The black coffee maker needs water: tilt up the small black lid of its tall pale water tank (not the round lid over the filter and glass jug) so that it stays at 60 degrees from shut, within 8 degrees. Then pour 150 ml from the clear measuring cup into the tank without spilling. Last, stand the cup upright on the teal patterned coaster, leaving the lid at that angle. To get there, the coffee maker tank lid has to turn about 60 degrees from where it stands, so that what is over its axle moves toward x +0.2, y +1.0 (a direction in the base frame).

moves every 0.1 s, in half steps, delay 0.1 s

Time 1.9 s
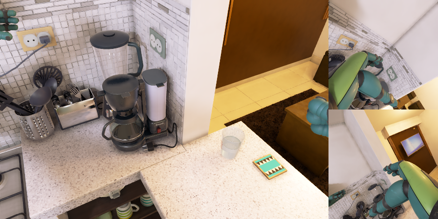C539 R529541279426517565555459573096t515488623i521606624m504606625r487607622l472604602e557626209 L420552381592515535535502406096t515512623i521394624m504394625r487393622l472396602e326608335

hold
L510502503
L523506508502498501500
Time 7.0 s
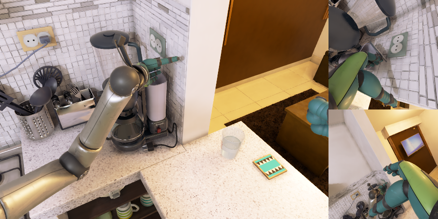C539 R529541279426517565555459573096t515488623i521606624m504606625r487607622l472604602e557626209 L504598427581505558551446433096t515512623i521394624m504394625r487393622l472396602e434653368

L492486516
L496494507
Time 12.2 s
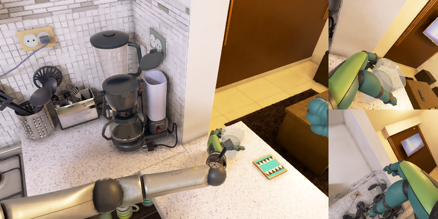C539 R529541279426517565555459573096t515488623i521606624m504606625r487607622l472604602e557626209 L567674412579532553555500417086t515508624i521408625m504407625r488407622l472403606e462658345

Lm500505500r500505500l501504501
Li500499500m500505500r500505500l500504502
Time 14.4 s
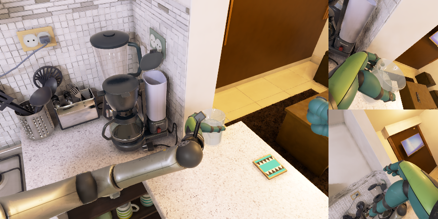C539 R529541279426517565555459573096t515488623i521606624m504606625r487607622l472604602e557626209 L541644405579531553559486421074t515500625i520411626m503413626r487415622l473415610e443665355

L414442491485496485500e462506516
L412442497483496484500t499472500e464502517
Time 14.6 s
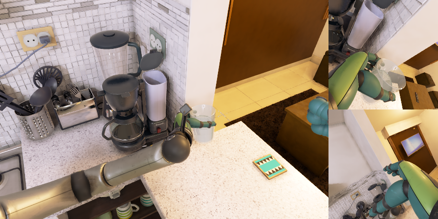C539 R529541280426517565555459573096t515488623i521606624m504606625r487607622l472604602e557626209 L532638403580530553559480422074t515500625i520411626m503413626r487415622l473415610e439666357

L415440507483498484500
L420440519482500484500
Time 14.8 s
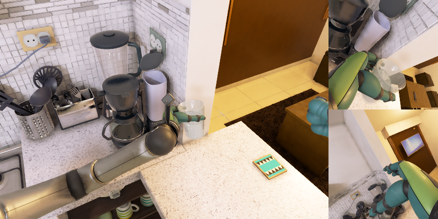C539 R529541279426517565555459573096t515488623i521606624m504606625r487607622l472604602e557626209 L523632403581529552559471424074t515500625i520411626m503413626r487415622l473415610e435666359

L430440538477500483500
L441438557474500484500e493468526
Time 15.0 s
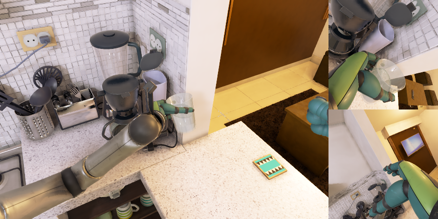C539 R529541279426517565555459573096t515488623i521606624m504606625r487607622l472604602e557626209 L514625405582527550557463426074t513500625i520411626m503413626r487415622l473415610e432665361

L453442568476502485500t502471500i500519499e500458530
L465450572477504488500e507456526
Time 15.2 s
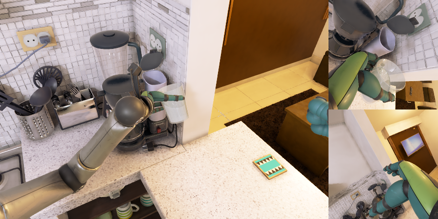C539 R529541279426517565555459573096t515488623i521606624m504606625r487607622l472604602e557626209 L509620409584527547555455429074t513500625i520411626m503413626r487415622l473415610e431662364

L476458567480504492500e511458522
L485466555483502493500e510462519
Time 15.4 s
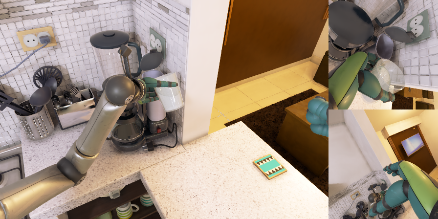C539 R529541279426517565555459573096t515488623i521606624m504606625r487607622l472604602e557626209 L503613418586527543550444434073t513500625i520411626m504413626r487415622l473415610e432658366

L490476540488502494500
L494486524493502496500
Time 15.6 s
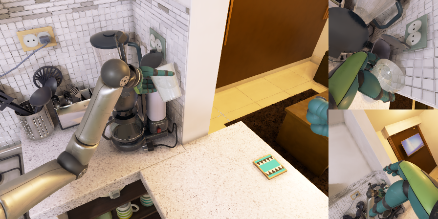C539 R529541280426517565555459573096t515488623i521606624m504606625r487607622l472604602e557626209 L502609425587528540548438438073t513500625i521411626m504413626r487414622l473415610e433653369

L496494512t503472500
L498496504
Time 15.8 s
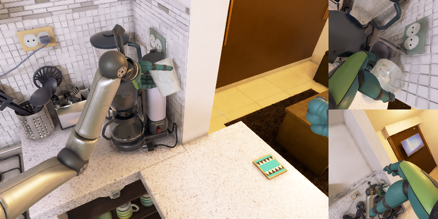C539 R529541280426517565555459573096t515488623i521606624m504606625r487607622l472604602e557626209 L501608427588527538546436439073t513500625i521411626m504413626r487414622l473415610e434651369

hold
hold
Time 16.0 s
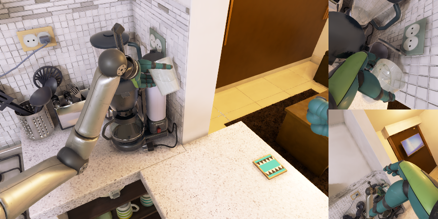C539 R529541280426517565555459573096t515488623i521606624m504606625r487607622l472604602e557626209 L501608428588528538546436439073t514500625i521411626m504413626r487415622l473415610e433651370

hold
hold
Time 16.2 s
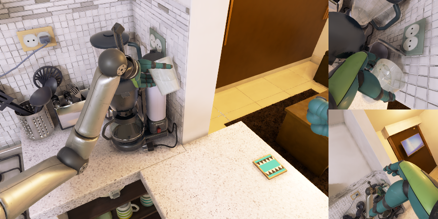C539 R529541279426517565555459573096t515488623i521606624m504606625r487607622l472604602e557626209 L501607428588527538547436439073t515500625i521411626m504413626r487415622l473415610e434651370

hold
hold
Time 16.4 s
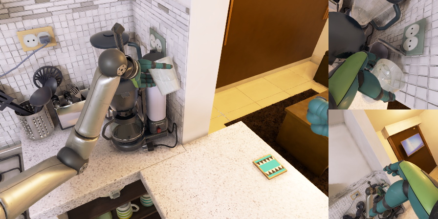C539 R529541279426517565555459573096t515488623i521606624m504606625r487607622l472604602e557626209 L501607428588527538547436439073t515500625i521411626m504413626r487415622l473415610e434651370

hold
L499500502491500495500
